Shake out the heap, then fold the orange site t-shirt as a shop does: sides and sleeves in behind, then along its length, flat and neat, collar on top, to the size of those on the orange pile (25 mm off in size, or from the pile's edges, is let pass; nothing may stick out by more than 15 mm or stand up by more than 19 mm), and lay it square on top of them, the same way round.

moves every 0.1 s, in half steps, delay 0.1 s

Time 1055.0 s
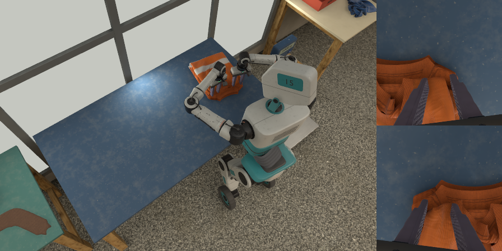C561 R598909568499600500405499468044e673855570 L558910547500600500420500441041e517852485

R500508500 L500508500
hold
R500500500500500500509
hold
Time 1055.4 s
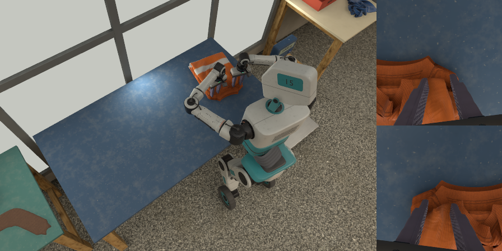C561 R598911568499600500405499468041e673855570 L559911547500600501420500441041e517853485

hold
hold
hold
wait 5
L500502500497500501500
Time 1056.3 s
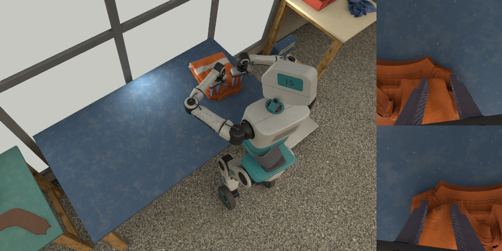C561 R598911568499600500405499468043e673855570 L558911547500600501420500441041e517853485

R500502500499500497495 L500502500497500501495
hold
hold
hold
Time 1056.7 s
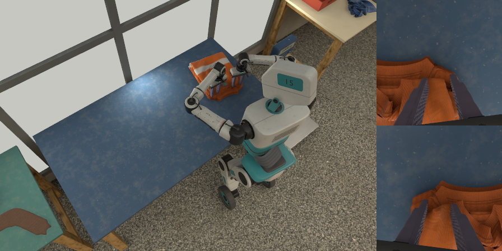C561 R598911568500600500405500468043e672855570 L558911547500600499420499441041e517853486

hold
hold
R500500500500500500495 L500500500500500500496
R498500499
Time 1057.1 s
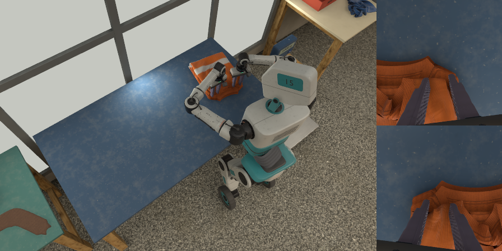C561 R598911568500600500405500468033e672855570 L559911547500600499420499441032e517853486

R497500498500500500495 L503500502500500500495
R494500499 L505500503
R494500499500502500495 L505500503500500500495
R494500499 L503500502
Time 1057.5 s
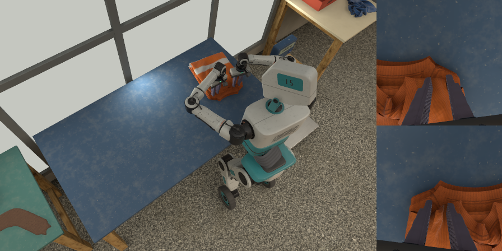C561 R597911567500600500405500469023e671855570 L559911548500600499420499441022e518853486

R495500497500500500495 L503500504500500500495
R495500497 L504500505
R496500500500500500495 L505502503500500500495
R494500499 L505502503
